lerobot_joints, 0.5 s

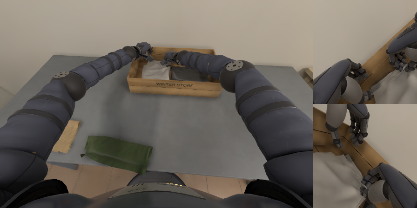R joints 83 5 -124 33 93 -12 26, 810 -70 28, 30 11 -95, 90 31 31, 1, tips 16 43 122, 21 58 124, 4 59 125, -13 56 121, -28 58 109. L joints 75 12 -86 43 48 -16 34, 822 50 86, 45 -18 -88, -81 33 -48, 31, tips 15 -24 124, 21 -70 125, 4 -70 125, -13 -71 122, -28 -73 109. Torso joints 651. Base. Head 0 55. Camera 122 0 552, 57 0 -82, 0 -100 0
{"right_j1.pos": 82.9, "right_j2.pos": 5.4, "right_j3.pos": -123.6, "right_j4.pos": 33.5, "right_j5.pos": 92.6, "right_j6.pos": -11.5, "right_j7.pos": 26.3, "right_grip.pos": 1, "right_thumb_x.pos": 16.1, "right_thumb_y.pos": 42.7, "right_thumb_z.pos": 121.7, "right_index_x.pos": 20.7, "right_index_y.pos": 58.1, "right_index_z.pos": 124.4, "right_middle_x.pos": 3.7, "right_middle_y.pos": 59.1, "right_middle_z.pos": 124.6, "right_ring_x.pos": -12.7, "right_ring_y.pos": 55.9, "right_ring_z.pos": 121.4, "right_little_x.pos": -27.5, "right_little_y.pos": 57.9, "right_little_z.pos": 109.4, "left_j1.pos": 74.8, "left_j2.pos": 12.0, "left_j3.pos": -86.2, "left_j4.pos": 42.6, "left_j5.pos": 48.4, "left_j6.pos": -16.0, "left_j7.pos": 33.5, "left_grip.pos": 33, "left_thumb_x.pos": 15.3, "left_thumb_y.pos": -23.9, "left_thumb_z.pos": 124.0, "left_index_x.pos": 21.4, "left_index_y.pos": -70.1, "left_index_z.pos": 125.1, "left_middle_x.pos": 4.1, "left_middle_y.pos": -70.2, "left_middle_z.pos": 125.0, "left_ring_x.pos": -12.6, "left_ring_y.pos": -70.8, "left_ring_z.pos": 121.8, "left_little_x.pos": -27.7, "left_little_y.pos": -73.0, "left_little_z.pos": 109.4, "t1.pos": 651.1, "forward.pos": 0.0, "left.pos": 0.0, "turn_left.pos": 0.0, "pan.pos": 0.1, "tilt.pos": 55.0}

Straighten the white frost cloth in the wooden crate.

{"right_j1.pos": 84.3, "right_j2.pos": 11.8, "right_j3.pos": -116.1, "right_j4.pos": 45.2, "right_j5.pos": 52.2, "right_j6.pos": -13.4, "right_j7.pos": 59.5, "right_grip.pos": 0, "right_thumb_x.pos": 16.1, "right_thumb_y.pos": 48.1, "right_thumb_z.pos": 119.5, "right_index_x.pos": 20.8, "right_index_y.pos": 52.2, "right_index_z.pos": 122.5, "right_middle_x.pos": 4.7, "right_middle_y.pos": 56.3, "right_middle_z.pos": 123.5, "right_ring_x.pos": -12.7, "right_ring_y.pos": 55.7, "right_ring_z.pos": 121.4, "right_little_x.pos": -27.5, "right_little_y.pos": 57.0, "right_little_z.pos": 109.4, "left_j1.pos": 74.8, "left_j2.pos": 11.9, "left_j3.pos": -86.3, "left_j4.pos": 42.4, "left_j5.pos": 48.6, "left_j6.pos": -15.9, "left_j7.pos": 33.4, "left_grip.pos": 33, "left_thumb_x.pos": 15.5, "left_thumb_y.pos": -23.7, "left_thumb_z.pos": 124.0, "left_index_x.pos": 21.4, "left_index_y.pos": -69.7, "left_index_z.pos": 125.0, "left_middle_x.pos": 4.2, "left_middle_y.pos": -69.8, "left_middle_z.pos": 124.9, "left_ring_x.pos": -12.6, "left_ring_y.pos": -70.3, "left_ring_z.pos": 121.7, "left_little_x.pos": -27.7, "left_little_y.pos": -72.7, "left_little_z.pos": 109.4, "t1.pos": 651.0, "forward.pos": 0.0, "left.pos": 0.0, "turn_left.pos": 0.0, "pan.pos": 0.1, "tilt.pos": 55.1}
